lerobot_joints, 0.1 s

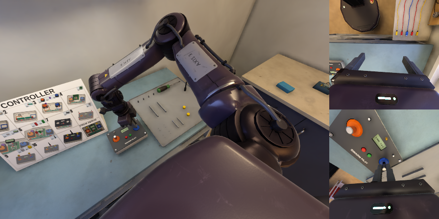R joints 102 25 -127 90 -72 14 -78, 468 -202 73, -15 -18 -97, 77 -64 0, 12. L joints 150 67 -140 136 -81 19 137, 337 280 232, 0 0 -100, 24 97 0, 110. Torso joints 765. Base. Head -46 52. Camera 107 -53 650, 43 -45 -78, -72 -70 0
{"right_j1.pos": 102.4, "right_j2.pos": 25.4, "right_j3.pos": -127.5, "right_j4.pos": 90.5, "right_j5.pos": -71.5, "right_j6.pos": 13.9, "right_j7.pos": -78.4, "right_grip.pos": 11, "left_j1.pos": 150.0, "left_j2.pos": 67.3, "left_j3.pos": -139.7, "left_j4.pos": 136.4, "left_j5.pos": -81.0, "left_j6.pos": 19.1, "left_j7.pos": 137.1, "left_grip.pos": 100, "t1.pos": 765.2, "forward.pos": 0.0, "left.pos": 0.0, "turn_left.pos": 0.0, "pan.pos": -45.8, "tilt.pos": 51.6}

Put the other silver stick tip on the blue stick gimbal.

{"right_j1.pos": 101.4, "right_j2.pos": 25.1, "right_j3.pos": -127.9, "right_j4.pos": 89.8, "right_j5.pos": -70.7, "right_j6.pos": 13.3, "right_j7.pos": -78.6, "right_grip.pos": 0, "left_j1.pos": 149.8, "left_j2.pos": 67.0, "left_j3.pos": -139.7, "left_j4.pos": 136.1, "left_j5.pos": -80.8, "left_j6.pos": 19.2, "left_j7.pos": 137.1, "left_grip.pos": 100, "t1.pos": 764.9, "forward.pos": 0.0, "left.pos": 0.0, "turn_left.pos": 0.0, "pan.pos": -45.8, "tilt.pos": 51.6}
